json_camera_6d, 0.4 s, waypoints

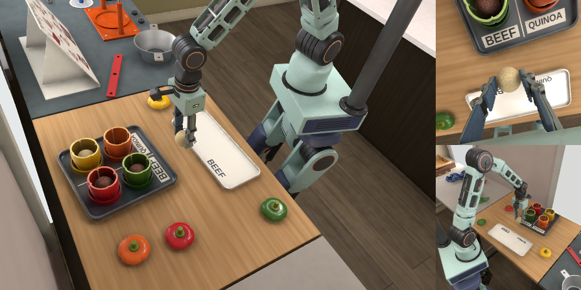R -99 -29 1041, -12 67 73, -55 -66 51, 47. Base. Camera 872, 12 -67 -73
{"arm": {"position": [-0.099, -0.029, 1.041], "rotation": [-0.827, 0.344, -0.445, -0.550, -0.659, 0.513], "gripper": 0.047}, "base": [0.000, 0.000, 0.000]}

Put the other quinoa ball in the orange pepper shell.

{"arm": {"position": [-0.242, -0.066, 1.014], "rotation": [-0.868, 0.284, -0.408, -0.481, -0.685, 0.547], "gripper": 0.046}, "base": [0.000, 0.000, 0.000]}
